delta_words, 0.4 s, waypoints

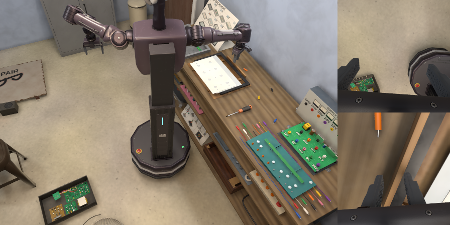R 561 1395 1642, 0 100 -1, -65 -1 -76, 33. L -533 1326 1616, 0 100 0, 99 0 12, 110. Base. Camera 2223, 2 78 62, 100 -2 0

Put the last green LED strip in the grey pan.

R near 1 tipaway 0 L near 1 B381471362
